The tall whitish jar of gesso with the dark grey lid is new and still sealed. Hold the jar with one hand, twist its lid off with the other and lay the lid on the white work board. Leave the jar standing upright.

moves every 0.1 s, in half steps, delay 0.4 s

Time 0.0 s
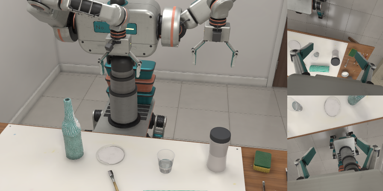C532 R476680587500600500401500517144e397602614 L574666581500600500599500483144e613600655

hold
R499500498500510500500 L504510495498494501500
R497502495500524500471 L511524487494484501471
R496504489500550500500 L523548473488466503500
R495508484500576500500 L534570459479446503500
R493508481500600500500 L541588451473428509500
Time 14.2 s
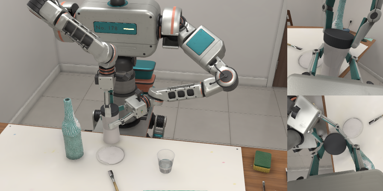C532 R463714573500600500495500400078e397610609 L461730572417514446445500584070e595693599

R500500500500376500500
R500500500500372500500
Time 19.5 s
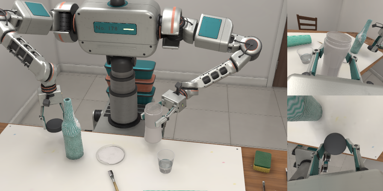C532 R400738574500600500404500472078e342632620 L512718556432515428427500569070e626669631

R500512500 L624508439499480498500
L622512436499480498500
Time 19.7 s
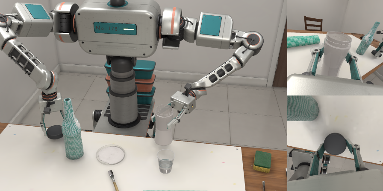C532 R400746574500600500404500472078e343637618 L523717552437515424423500564070e628665637

L622516436500480500500
L615524436500482500500
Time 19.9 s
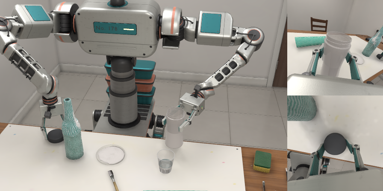C532 R400751574500600500404500472078e343639617 L535717547441515421420500560070e630662641

L606530439500484500500
L584536449
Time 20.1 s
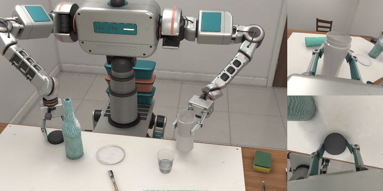C532 R400752575500600500404500472078e343640617 L546718541446515417416500555070e631660644

L563538461500494500500
L539536475500496500500
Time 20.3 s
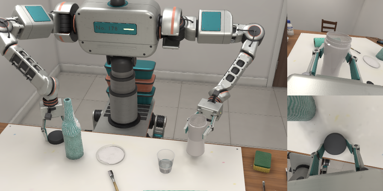C532 R400752574500600500404500472078e344640617 L556720536451515414413500550070e631660645

L520530486
L506520494
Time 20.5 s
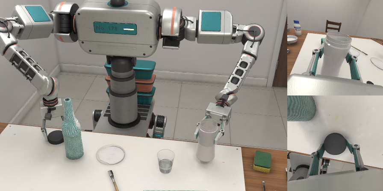C532 R400752574500600500404500472078e344640617 L566722530455514412411500546070e631660644

L502508499
hold
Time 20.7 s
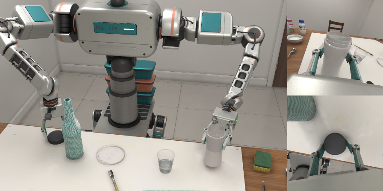C532 R400752574500600500404500472078e344640617 L572726526456514411410500544070e630662642

hold
R500500500
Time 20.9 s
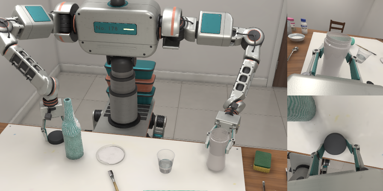C532 R400752574500600500404500472078e344640617 L575729525457514411410500544070e629663640

hold
hold
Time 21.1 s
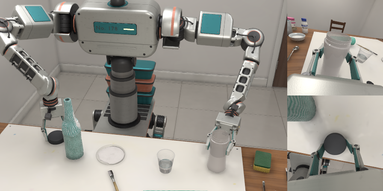C532 R400752574500600500404500472078e344640617 L575730524457514411410500543070e629664639

hold
R500500500500500500521 L500502500500500500540
L500502500500500500540
L500502500500500500540
L500500500500500500532
hold
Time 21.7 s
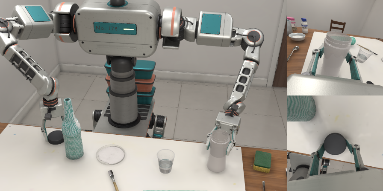C532 R400752574500600500404500472078e344640617 L575730524457514411410500543070e629664639

hold
R500496500
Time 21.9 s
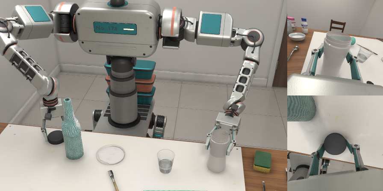C532 R400752574500600500404500472079e344640617 L575730524457514411410500543083e629664639

R498482501
R498462501 L502500503
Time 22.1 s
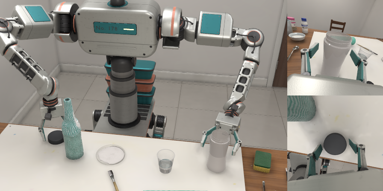C532 R400752574500600500404500472100e344640617 L575730524457514411410500543115e629664639

R498436501 L506500515
R500416500 L515500530
R501404502 L524500549
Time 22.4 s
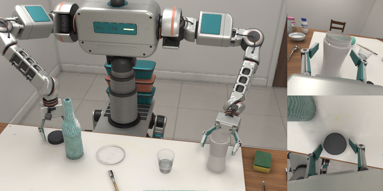C532 R400752574500600500404500472100e344640617 L575730524457514411410500543115e629664639

R501408502 L534496566
R500426500 L541492583
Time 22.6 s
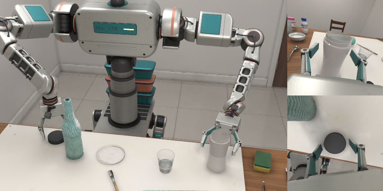C532 R400749574500600500404500472100e343639617 L575730525457514411410500543115e629664639

R500450500 L542482589
R500474500 L540470585
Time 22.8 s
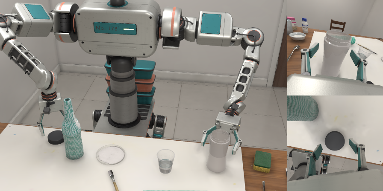C532 R400742574500600500404500472100e342634619 L576730527457514411410500543115e630663641

L534464570
L527468554
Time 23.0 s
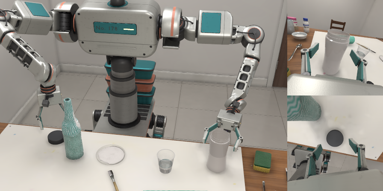C532 R400734574500600500404500472100e341630622 L579730532457514411410500543115e631660644

L516478535
L508488518
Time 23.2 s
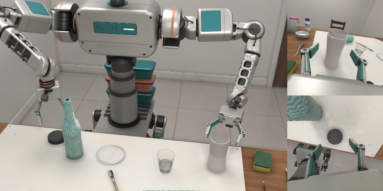C532 R400729575500600500404500472100e341627623 L583729540458515411410500543115e632656650

hold
hold
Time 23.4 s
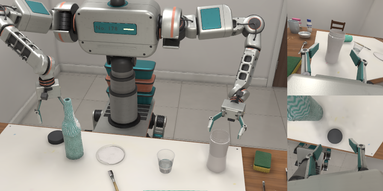C532 R400727575500600500404500472100e341626624 L586726547458515411410500543115e632651656

hold
hold
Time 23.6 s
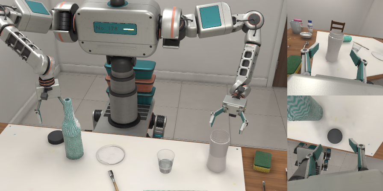C532 R400727575500600500404500472100e341626624 L587723551458515411410500543115e632648659

hold
hold
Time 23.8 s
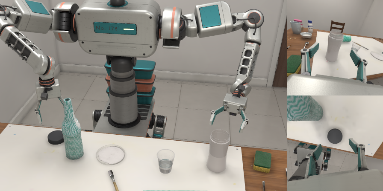C532 R400727575500600500404500472100e341626624 L588723552457514411410500543115e632647660

hold
hold
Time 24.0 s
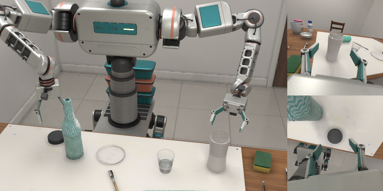C532 R400727575500600500404500472100e341626624 L588723552457514411410500543115e632647660

hold
hold
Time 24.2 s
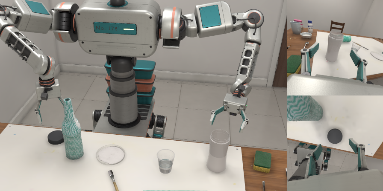C532 R400727575500600500404500472100e341626624 L588723552457514411410500543115e632647660

hold
hold
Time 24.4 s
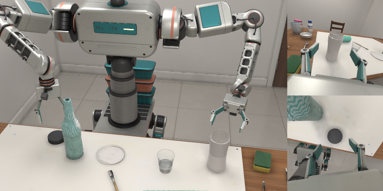C532 R400727575500600500404500472100e341626624 L588723552457514411410500543115e632647660

hold
hold
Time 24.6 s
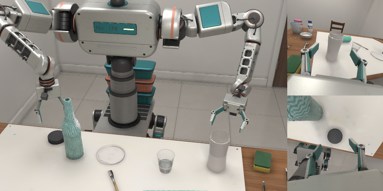C532 R400727575500600500404500472100e341626624 L588723552457514411410500543115e632647660

done
